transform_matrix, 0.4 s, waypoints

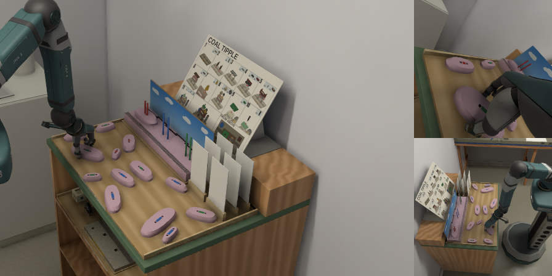R 440 291 24, 4 0 -100, 79 61 3, 36, tips 17 11 124, 15 79 125, 6 44 69. Camera -9 -1338 1161, 42 73 -54, 89 -46 7
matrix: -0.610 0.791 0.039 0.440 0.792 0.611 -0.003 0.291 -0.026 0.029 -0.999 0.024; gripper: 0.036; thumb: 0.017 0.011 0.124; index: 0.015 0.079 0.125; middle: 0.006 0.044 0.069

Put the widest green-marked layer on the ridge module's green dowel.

matrix: -0.735 0.664 0.139 0.439 0.660 0.747 -0.080 0.291 -0.158 0.033 -0.987 0.023; gripper: 0.021; thumb: 0.013 0.022 0.124; index: 0.016 0.068 0.124; middle: 0.006 0.044 0.065
